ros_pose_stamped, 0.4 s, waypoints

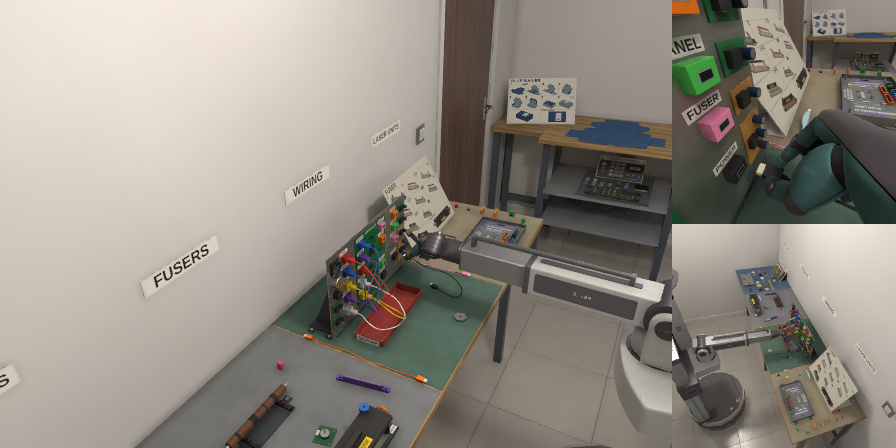R 797 -311 954, 63 -14 -77, -22 -98 0, 0, tips 19 35 122, 20 60 122, 7 33 70, -8 29 64, -17 31 57. Base. Camera 428 1257 1964, 34 -81 -47, -93 -35 -6
pose: {position: {x: 0.7967, y: -0.3113, z: 0.9541}, orientation: {x: 0.934, y: -0.104, z: 0.339, w: 0.039}}
gripper: {position: 0.0000}
thumb: {thumb_x: 0.0191, thumb_y: 0.0348, thumb_z: 0.1225}
index: {index_x: 0.0197, index_y: 0.0599, index_z: 0.1221}
middle: {middle_x: 0.0069, middle_y: 0.0328, middle_z: 0.0702}
ring: {ring_x: -0.0077, ring_y: 0.0290, ring_z: 0.0641}
little: {little_x: -0.0171, little_y: 0.0311, little_z: 0.0569}
base: {forward: 0.0000, left: 0.0000, turn_left: 0.000}

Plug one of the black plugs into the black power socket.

pose: {position: {x: 0.8168, y: -0.3132, z: 0.9465}, orientation: {x: 0.934, y: -0.102, z: 0.339, w: 0.036}}
thumb: {thumb_x: 0.0188, thumb_y: 0.0458, thumb_z: 0.1189}
index: {index_x: 0.0172, index_y: 0.0496, index_z: 0.1197}
middle: {middle_x: 0.0069, middle_y: 0.0328, middle_z: 0.0700}
ring: {ring_x: -0.0079, ring_y: 0.0288, ring_z: 0.0638}
little: {little_x: -0.0168, little_y: 0.0307, little_z: 0.0585}
base: {forward: -0.0001, left: -0.0001, turn_left: 0.000}
